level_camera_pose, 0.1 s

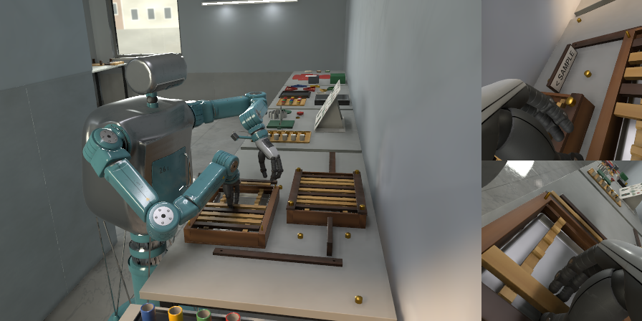R -52 631 1352, 1 100 0, 24 0 97, 24, tips 15 27 124, 24 66 126, 7 66 125. L 85 548 1408, 0 100 0, -68 0 74, 25, tips 15 -26 124, 23 -67 125, 6 -67 125. Base. Camera 686, -1 33 95, 100 4 0
R487658588501600500524500597024t500500500i500500500m500500500 L521637602500600500432500574025t500500500i500500500m500500500 B500500500

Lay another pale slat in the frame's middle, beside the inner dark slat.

R487655588501600500524500597029t500496501i500499500m500499500 L521637602500600500432500574026
